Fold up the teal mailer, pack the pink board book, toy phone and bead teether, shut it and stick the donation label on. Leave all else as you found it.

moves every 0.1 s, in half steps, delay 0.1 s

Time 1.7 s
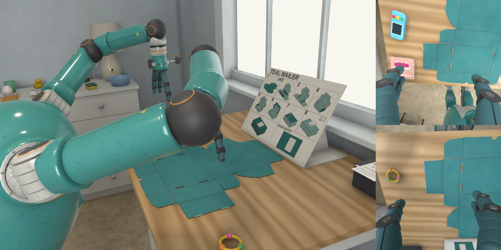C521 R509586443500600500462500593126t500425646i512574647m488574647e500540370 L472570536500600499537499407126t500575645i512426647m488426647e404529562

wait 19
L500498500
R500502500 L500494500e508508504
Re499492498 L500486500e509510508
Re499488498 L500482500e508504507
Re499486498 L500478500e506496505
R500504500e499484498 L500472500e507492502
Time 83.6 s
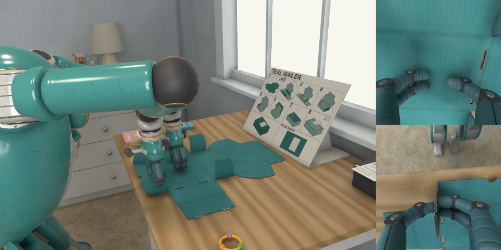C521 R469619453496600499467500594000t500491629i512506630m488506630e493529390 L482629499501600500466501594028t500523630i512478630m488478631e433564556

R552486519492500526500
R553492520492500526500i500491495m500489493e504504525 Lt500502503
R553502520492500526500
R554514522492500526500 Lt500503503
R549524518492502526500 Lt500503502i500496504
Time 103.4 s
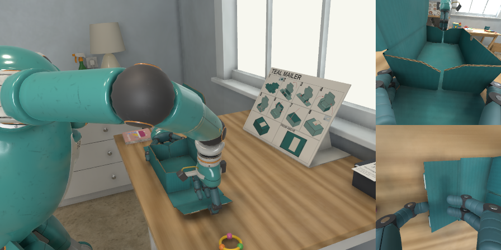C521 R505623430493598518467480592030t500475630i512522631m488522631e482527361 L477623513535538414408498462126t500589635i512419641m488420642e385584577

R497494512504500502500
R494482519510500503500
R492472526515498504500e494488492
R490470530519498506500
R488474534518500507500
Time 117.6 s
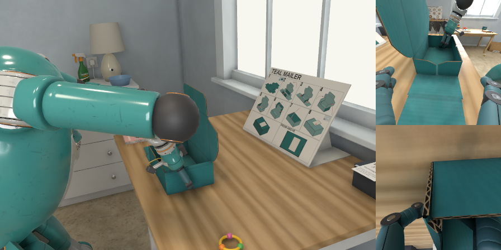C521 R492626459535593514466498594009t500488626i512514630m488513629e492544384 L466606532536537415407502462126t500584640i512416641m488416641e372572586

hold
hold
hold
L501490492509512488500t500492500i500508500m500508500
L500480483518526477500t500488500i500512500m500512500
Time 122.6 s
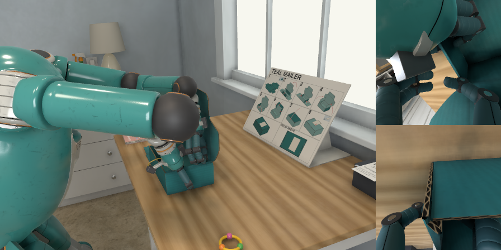C521 R492626459535593514466499594007t500488628i512512629m488512629e492544384 L504605454515590458531536588017t500518630i512484631m488483631e445560534

L500522500502502499500
L500524500
L501520502
L500526503
L498530504t500503502
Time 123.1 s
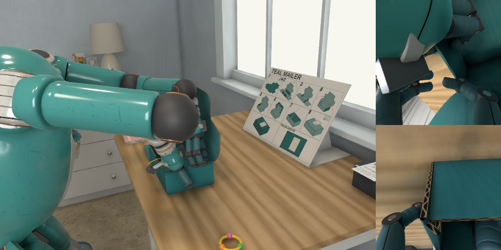C521 R492626459535593514466499594005t500488628i512511629m488510629e492544384 L504608455516590460532534588014t500515628i512484631m488483631e445561534

L496534505
L495536504t500506504
L495538504t500507505
L495538504t500508506
Lt500509506
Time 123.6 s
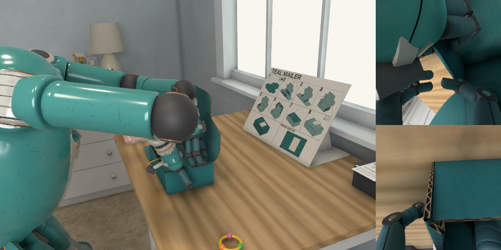C521 R492626459535593514466499594004t500489628i512510629m488510628e492544384 L504608456517590461533532589012t500513626i512484631m488483631e445561535

Lt500510507
Lt500511507
Lt500512508
Rt500510496i500489492m500488491 Lt500513509
Rt500507498i500492494m500490493 L497536502t500514510
Rt500503501i500495496m500493495 L495538504495500506500t500515510
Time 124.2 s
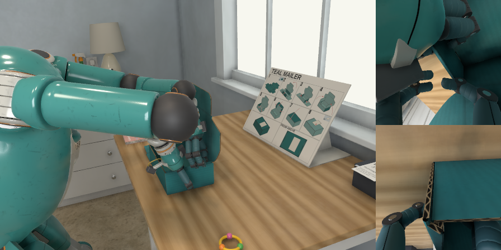C521 R492626459535593514466499594004t500489628i512510629m488510628e492544384 L504609456517590461533532589013t500514626i512484631m488483631e445561535

Rt500502501i500496497m500494496 L495540506t500516510
Rt500501501i500497498m500495497 Lt500517510
R501502502i500498498m500496497 L495542506
Rt500501500i500499499m500497498
Rt500501500m500498498 L496542508t500517509
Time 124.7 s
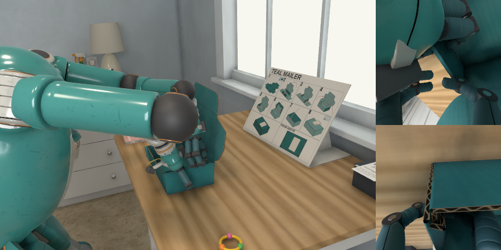C521 R491626459535593514466498594005t500488629i512510629m488510628e492545384 L503609456517590460533533589014t500515627i512484631m488483631e444562535

Ri500499499m500498499
Rt500502500m500497499
hold
Ri500499500m500498499
Rt500501500m500499500 L496544508
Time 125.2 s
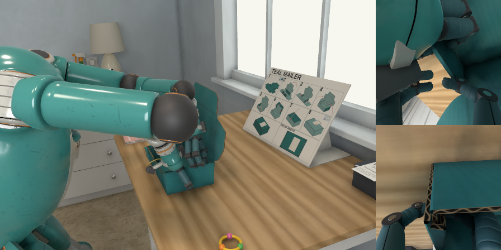C521 R491626459535593514466498594006t500487629i512511629m488510629e492545384 L503609456517590460533533589014t500515627i512484631m488483631e444562535

Rt500499500i500501500m500501500 Lt500518509
Rt500498500i500502500m500502500 L496546511
R503504500t500496500i500504500m500504500
hold
Ri500502500
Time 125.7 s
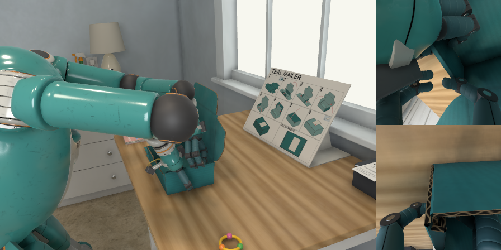C521 R491627459535593514466498594012t500484630i512513629m488513629e491545384 L503609456517590460533533589014t500515627i512484631m488483631e444562535

Ri500502501 L496546508
Rt500499500m500502501 L498544504
L498544501t500519509
Ri500501501 L500544500
L502544499
L502542499t500516508
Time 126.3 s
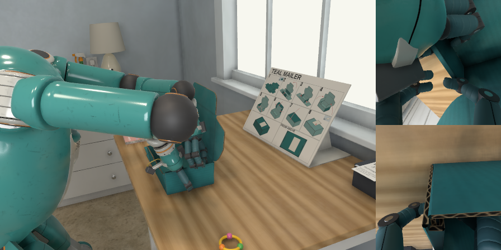C521 R491626459535593514466498594016t500482630i512516630m488516630e491545384 L503609456517590461533532589017t500517628i512484631m488483631e444562535

hold
R503504500 L500542507t500515508
L500542510t500514508
L498542511
L498542514t500513509
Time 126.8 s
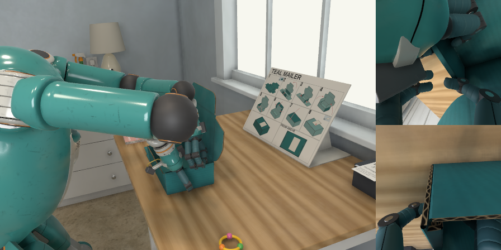C521 R491627459535593514466498594017t500482630i512516631m488516630e491545384 L503609455517590461532532589017t500518627i512484631m488483631e445562534

L498542514
L497542512t500513509
hold
hold
Lt500515509
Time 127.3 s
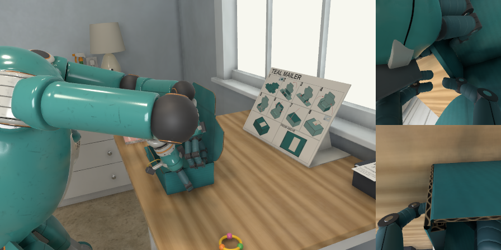C521 R491627459535593514466498594017t500482630i512516631m488516630e492545384 L503609456517590460533533589014t500515627i512484631m488483631e444562535

hold
R504504502 Lt500516509
R506506501
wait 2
Lt500517508
hold
Rt500492500i500508500m500509500 L496530505496496508500t500524508i500494500m500494500
Rt500489500i500512500m500512500 L500510500496492511500t500525507
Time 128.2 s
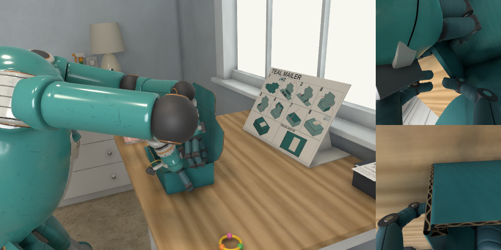C521 R491627459535593515466498594017t500482630i512516631m488516630e491545384 L503609456517590460533533588014t500515627i512484631m488483631e444562535

L500492510492484513500t500524506
R501498502 L494478532489474516500t500519504
Ri500502500 L482472553490466517500t500510501
L470470567493466518500t500502500e475492566
L463470578495466516500t500490498
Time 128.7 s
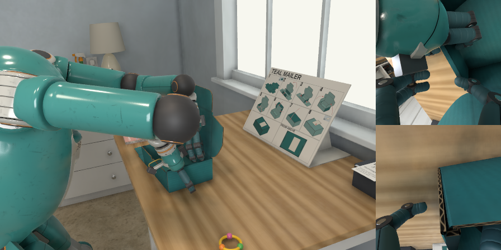C521 R492627460535593515466498594040t500471629i512528631m488529630e492545384 L502604462515590459513539591044t500539633i512478631m488477631e443561540

L458476584496468515500t500486498
L451484589499470516500t500488497
R500502500 L449490593502472516500t500493498
R501502502496500508500 L451494594505476516500
R502502503491500522500 L452500596508482514500
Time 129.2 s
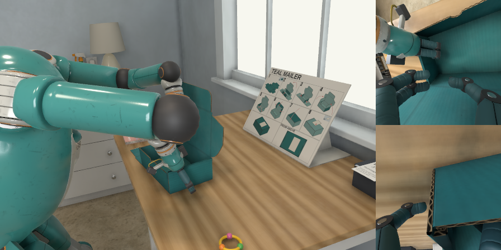C521 R492627459535593515466498594040t500471629i512528631m488528630e491545384 L490598484514591462481540590030t500525630i512478631m488477631e432559561

R504500505487502530500 L455506596510488510500
R503498508487502532500 L457512597513494508500
R503500508487502532500 L459516598515500506500
R502504506490500530500 L460518597515502506500e445476546
R502512506492500523500 L460524597515500506500
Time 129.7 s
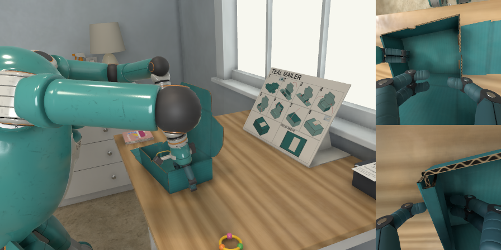C521 R492626460511599504467500594040t500471630i512528631m488528630e493542389 L477599511510596473469529591029t500524629i512478631m488477631e417556576

R499520506495500514500 L464530592514500505500
R498526504 L465544591511500504500
R498520501 L469552588508500504500
R500518500m500500501 L470560587508500504500
R500516497i500502502m500501502 L472560586507500502500
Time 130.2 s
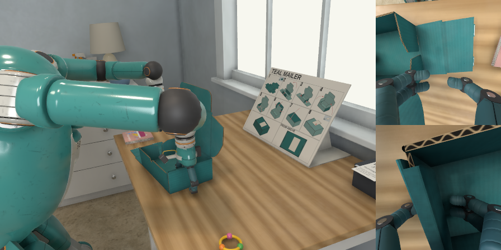C521 R492630462500600501467499594038t500471630i512526629m488527629e493544392 L467608536506598483468518593029t500524629i512478631m488477631e400553586

Ri500503503m500502503 L479546568507500502500
Rm500503503 L491522534
Ri500505504m500504504
L502502499500500500500
Ri500506505m500504505
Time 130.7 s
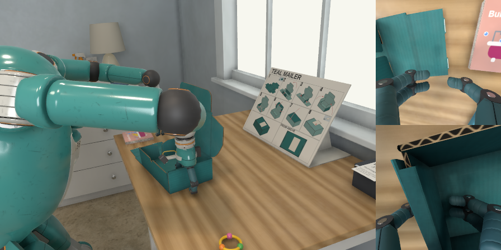C521 R492630462500600501467499594037t500471629i512525628m488526628e493544392 L462618550504599487468514594029t500524629i512478631m488477631e392553589

Rm500505505
Ri500506505
Ri500507505
Rm500506505 L504500499
Ri500507505
Ri500508505
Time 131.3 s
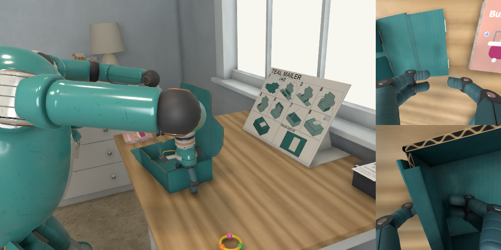C521 R492630462500600502467498594038t500471630i512526630m488527630e493544391 L463618550505599487468514594029t500524629i512478631m488477631e392554589

Rm500506505
Ri500508505m500507505
R500516497i500509505
R500508497
R500502500i500509505
R500502507497492500500
R501506514497482500500m500506502
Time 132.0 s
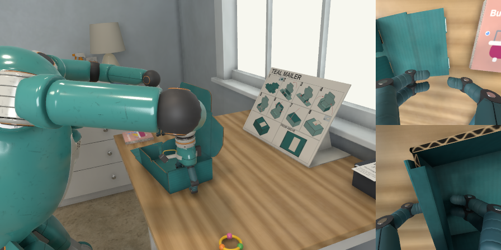C521 R492629462499600501467499594040t500471629i512528632m488528632e493544391 L463618550504599487468514594029t500524629i512478631m488477631e393554588

R502508516497476500500i500506502m500505501
R502510516499476498500i500505501m500504501e502498523
R501516512499486498500i500504501m500503500
R499522506i500504501m500502500
hold
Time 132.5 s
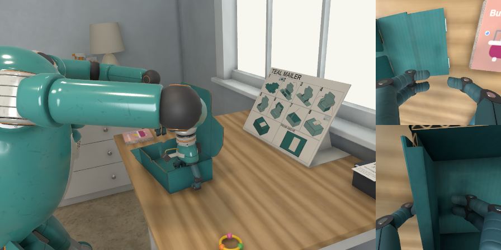C521 R492629465499600501451499587041t500471629i512530632m488530632e493543395 L463618550505599487468514594029t500524629i512478631m488477631e393554589

R500518497i500505503
Ri500505503
hold
Rm500503503 L500502500
L486510495500496500500
Ri500504504 L471518492500490500500
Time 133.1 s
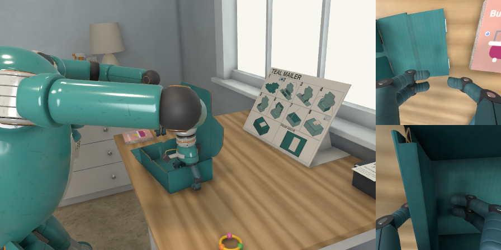C521 R492630466499600502451498587040t500471630i512529630m488528630e493543395 L462618549505599487468514594029t500524629i512478631m488477631e392554589

R500516497496500498500 L464522489500488500500
Rm500503504 L466524488500488500500
L464524489500488500500
Ri500505505 L464524489500488500500
L464524489498488501500
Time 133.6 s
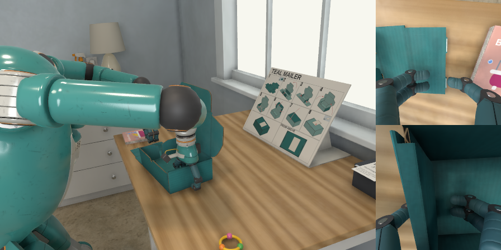C521 R492629466499600501451498587039t500471630i512528630m488528630e493543395 L453624546506599488457514589029t500524629i512478631m488477631e386555590

L469522488498490501500
L483518490500494500500
Rm500504504 L499514488
L510508483
L514502479
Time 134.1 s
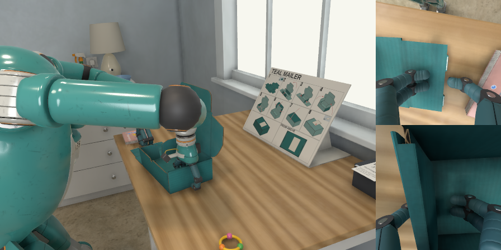C521 R492629466499600501451498587039t500471630i512528630m488527631e493543395 L448629543507599488452514587029t500524629i512478631m488477631e382557590

Rm500505503 L511502484
hold
Lt500496500
Lt500495500
Ri500506504 Lt500494500
L505498496
L503492498497500500500t500493499
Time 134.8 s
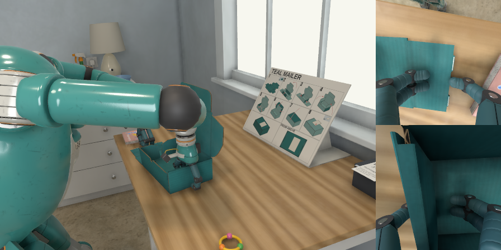C521 R492629466499600501451498587039t500471630i512528630m488527631e493543395 L449628541506599489452513587032t500527630i512478631m488477631e384558589

L505486496495500496500t500493498
Rm500506504 L505478494492500496500t500492498
L506474491491500494500t500492497
Rm500506503 L509474488491500494500
Ri500506504 L509484488t500491496
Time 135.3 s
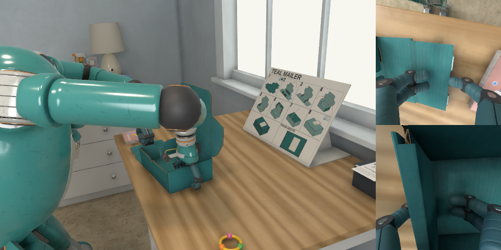C521 R492629466499600501451499587039t500471630i512528630m488528631e493543395 L449624541509598485452517586031t500526632i512478631m488477631e382555591

L507492490496502498500t500491495
L507498492t500491495
Ri500507505 Lt500491496
Lt500491496
L507496490496500498500
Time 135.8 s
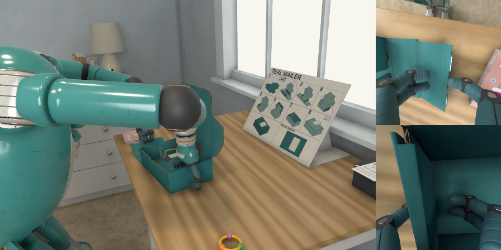C521 R492629466499600501451499587039t500471630i512528630m488528630e493543395 L449622541510598483452520586030t500524629i512478631m488477631e381554591

L511484484491500494500
L513474478487500492500
L517472472483500490500t500492498e497488502
Rm500507504 L517476470481502492500
L517482470484502492500t500494501
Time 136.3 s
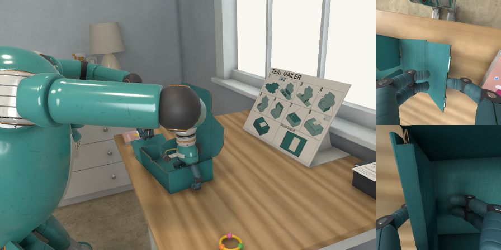C521 R492629466499600501451499587039t500471630i512527630m488527630e493543395 L450617539514596477453527584028t500522627i512478631m488477631e379551592

L509490486489500496500t500498503
Ri500508505 L490502517497500500500t500501504
L480516540505500504500t500504505
L478528544508500504500t500505503
Rm500507503 L484538535508500504500t500505501
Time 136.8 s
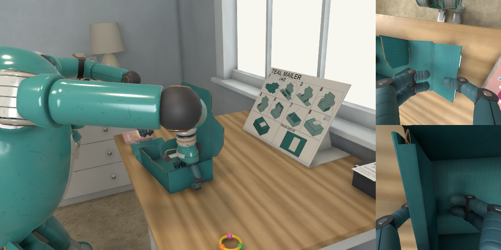C521 R492629465499600501451498587039t500471630i512528631m488528631e493543395 L450615539517594471454534582023t500518629i512478631m488477631e376549592

L492546519508500504500t500504500
L498542507505500504500
L500522503504500502500
Ri500508504 L501506502t500501500
hold
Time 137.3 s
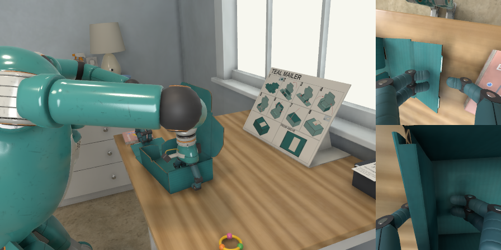C521 R493629465499600501451498587040t500471630i512528631m488528631e493543395 L447624544514596476453528584028t500523630i512478631m488477631e375552592

Rm500506503
L501508494505500504500t500507500i500493500m500493500
L502520483516500511500t500509500i500491500m500492500
L509522468518500511500m500493500
L519510456509500506500
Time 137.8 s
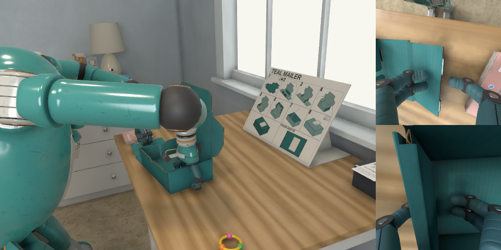C521 R493629465499600501451499587040t500471629i512528630m488528631e493543395 L447626543510598481452522585039t500529630i512473631m488473631e378554591

Ri500507505 L526494451495500496500
L528474454480500490500
L524456459472500486500
L519444466470500483500
L519436468470500483500t500499500
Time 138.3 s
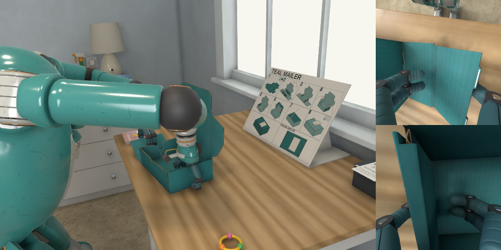C521 R493629465499600501451499587040t500471629i512528630m488528630e493543395 L453622531514595474453530583047t500533630i512469631m488469631e384559589

Rm500505504 L520434467469500486500
L524436462471500484500t500498499
L526442455470500483500
L530450447471500484500
L534460439472500486500t500498500e518524491
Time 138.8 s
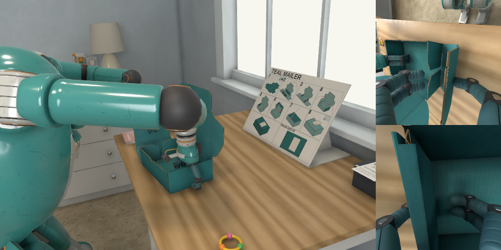C521 R492629465499600501451498587039t500471629i512528630m488528631e493543395 L459604520528581449460558571047t500533629i512469631m488469631e380556591

L540472433472500486500t500498500e526534485
L543486428472500486500t500498500
Rm500506503 L526492455478500487500
L490492517486500491500
L465492566492500496500
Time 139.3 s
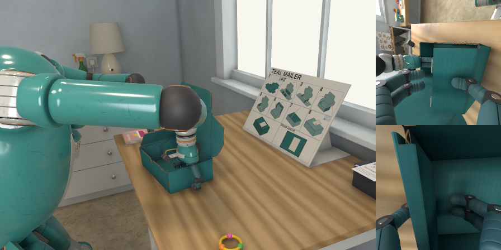C521 R493629465499600501451498587039t500471629i512528631m488528631e493543395 L468597503538563432469578555045t500531629i512469631m488469631e385566587

L455498584495500496500
L456508585496500498500
L457518582496500498500t500501500
L455526581
L455530581497500500500
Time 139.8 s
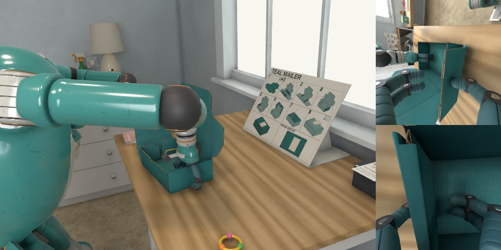C521 R493629465499600501451498587040t500471630i512528631m488528631e493543395 L457597524540557429472582550045t500531629i512469631m488469631e363558591

L466526565497502500500
Rm500505503 L485514534
hold
hold
hold
